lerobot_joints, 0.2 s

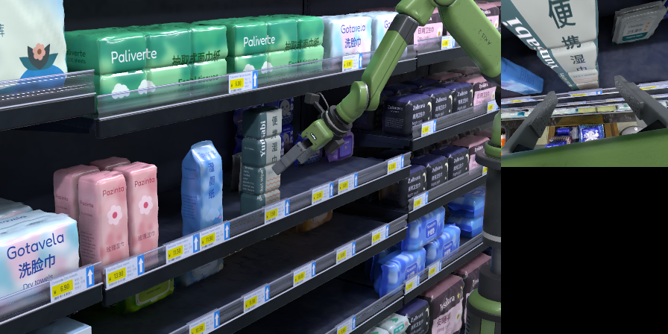R joints -59 40 109 100 -41 -37, 371 359 137, 72 7 -69, 12 -99 2, 104. Camera -641 1851 572, 58 -78 -24, -80 -60 1
{"j1.pos": -59.3, "j2.pos": 40.1, "j3.pos": 108.6, "j4.pos": 100.0, "j5.pos": -41.0, "j6.pos": -36.8, "grip.pos": 100}

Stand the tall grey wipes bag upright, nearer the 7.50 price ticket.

{"j1.pos": -59.1, "j2.pos": 35.6, "j3.pos": 111.4, "j4.pos": 109.2, "j5.pos": -34.5, "j6.pos": -50.1, "grip.pos": 100}
